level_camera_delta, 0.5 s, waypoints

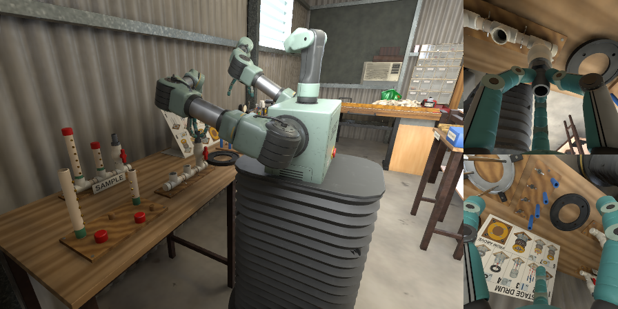R 66 137 1337, 0 100 0, -49 0 -87, 142, tips 0 -82 147, 71 41 147, -71 41 147. L -156 289 1027, 0 100 4, -37 -3 93, 15, tips 0 15 144, 13 -8 144, -14 -8 145. Base. Camera 482, 0 35 94, 100 0 0

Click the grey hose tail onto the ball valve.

R500500500500500500500 L501522499499500500524t499466474i459521457m543524453 B500500500
